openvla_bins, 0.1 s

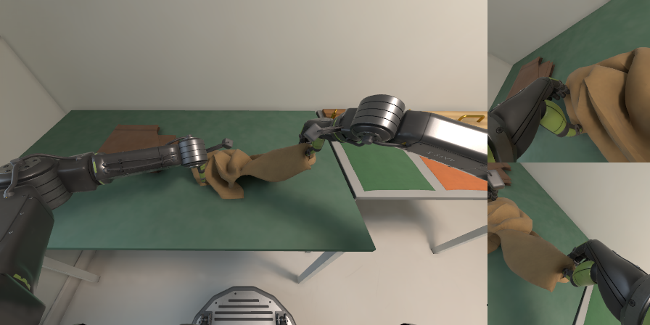R 183 -32 532, -1 61 79, -25 -77 59, 3, tips 16 44 123, 21 64 125, 4 61 125, -13 57 121, -28 59 110. L -162 29 671, -1 66 75, 46 67 -58, 72, tips 15 -4 124, 21 -91 125, 4 -90 125, -12 -92 122, -27 -93 108. Base. Head 0 48. Camera 1312, 0 -67 -75

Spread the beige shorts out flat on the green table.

128 128 128 128 128 128 0 128 128 128 128 128 128 128 128 128 128 128 128 128 128 128 128 129 129 128 128 128 192 128 128 128 128 128 128 128 128 128 128 128 128 128 128 128 128 128 128 128 128
